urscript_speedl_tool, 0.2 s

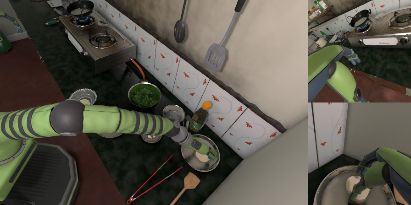R 291 752 300, 43 89 11, 72 -27 -64, 55, tips 16 6 146, 23 76 144, 6 76 143. L -693 483 762, 0 100 0, -12 0 -99, 118, tips 15 27 141, 23 -110 144, 6 -110 144. Camera 780, 5 78 62, 100 -7 0

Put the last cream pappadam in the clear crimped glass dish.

speedl(in_tool([-0.002, 0.008, 0.003, 0.17, 0.04, 0.08]), a=5) # right
rq_move(104) # right
set_thumb([-0.004, -0.026, -0.009]) # right
set_index([0.000, 0.000, 0.000]) # right
set_middle([0.000, 0.006, 0.000]) # right
speedl(in_tool([0.000, 0.000, 0.000, 0.00, 0.00, 0.00]), a=5) # left
rq_move(0) # left
set_thumb([0.000, 0.000, 0.000]) # left
set_index([0.000, 0.000, 0.000]) # left
set_middle([0.000, 0.000, 0.000]) # left
